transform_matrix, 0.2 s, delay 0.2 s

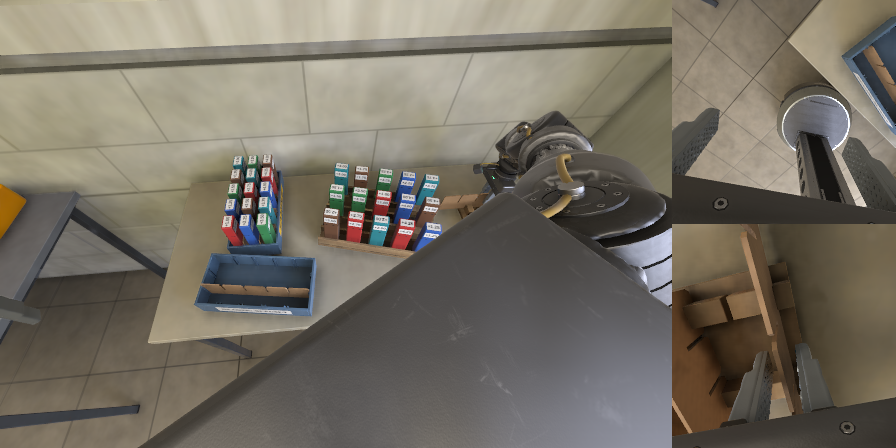R 283 -812 885, 0 0 -100, 87 -49 0, 22. L 431 330 1237, 0 0 -100, 0 -100 0, 110. Base. Head -35 57. Camera 108 -40 1619, 44 -31 -84, -57 -82 0
right matrix: 0.489 0.872 -0.002 0.283 0.872 -0.489 0.001 -0.812 -0.001 -0.002 -1.000 0.885; gripper: 0.022
left matrix: 1.000 0.000 0.000 0.431 0.000 -1.000 0.000 0.330 0.000 0.000 -1.000 1.237; gripper: 0.110
base: 0.000 0.000 0.000
head: -0.605 1.001

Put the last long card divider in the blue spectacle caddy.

right matrix: 0.490 0.872 -0.002 0.283 0.872 -0.490 -0.001 -0.813 -0.002 -0.001 -1.000 0.885; gripper: 0.000
left matrix: 1.000 0.000 0.000 0.430 0.000 -1.000 0.000 0.330 0.000 0.000 -1.000 1.237
